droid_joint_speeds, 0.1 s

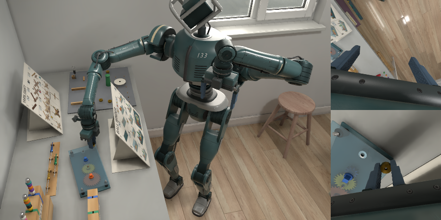R joints 77 41 -102 70 -93 67 102, 536 -295 834, 0 0 -100, -95 -32 0, 21. L joints 139 57 -105 109 -56 107 -124, 358 260 1248, 0 0 -100, -4 100 0, 110. Torso joints 447. Base. Camera 1227 604 1932, -65 -43 -63, -57 82 2

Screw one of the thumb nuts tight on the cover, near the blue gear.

[0.01, 0.00, -0.03, 0.02, -0.03, -0.01, 2.15, 1.00, 0.00, 0.00, 0.00, 0.00, 0.00, 0.00, 0.00, 0.00, 0.002, 0.000, 0.000, 0.00]
